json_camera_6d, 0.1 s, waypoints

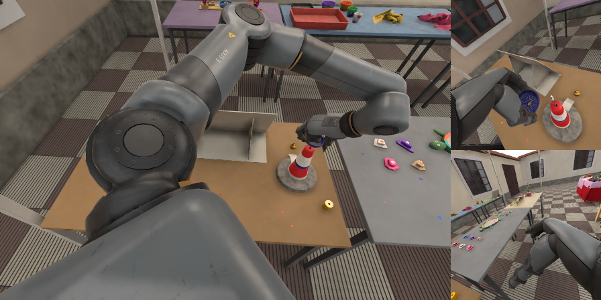R 503 376 220, 7 -17 98, 100 0 -7, 96, tips 17 -13 122, 29 106 124, 6 107 125, -18 107 121. L 279 -34 636, 11 48 87, 85 40 -33, 46, tips 16 -13 123, 26 -77 124, 6 -75 124, -14 -42 57. Base. Head 56 52. Camera 778, 0 -62 -79
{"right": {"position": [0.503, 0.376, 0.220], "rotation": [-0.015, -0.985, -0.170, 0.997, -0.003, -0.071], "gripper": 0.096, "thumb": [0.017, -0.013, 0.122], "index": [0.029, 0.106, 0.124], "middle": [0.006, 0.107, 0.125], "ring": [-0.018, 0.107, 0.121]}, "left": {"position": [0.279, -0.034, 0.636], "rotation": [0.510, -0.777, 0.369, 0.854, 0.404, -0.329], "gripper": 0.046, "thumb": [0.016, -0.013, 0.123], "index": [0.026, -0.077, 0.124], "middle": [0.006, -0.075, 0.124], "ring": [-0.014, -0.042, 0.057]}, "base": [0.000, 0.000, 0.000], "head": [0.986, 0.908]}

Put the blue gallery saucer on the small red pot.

{"right": {"position": [0.503, 0.376, 0.220], "rotation": [-0.015, -0.985, -0.170, 0.997, -0.003, -0.071], "gripper": 0.096, "thumb": [0.017, -0.013, 0.122], "index": [0.029, 0.106, 0.124], "middle": [0.006, 0.107, 0.125], "ring": [-0.018, 0.107, 0.121]}, "left": {"position": [0.284, -0.040, 0.641], "rotation": [0.522, -0.770, 0.366, 0.846, 0.412, -0.339], "gripper": 0.031, "thumb": [0.019, -0.037, 0.119], "index": [0.025, -0.064, 0.122], "middle": [0.006, -0.063, 0.121], "ring": [-0.013, -0.041, 0.058]}, "base": [0.000, 0.000, 0.000], "head": [0.977, 0.908]}
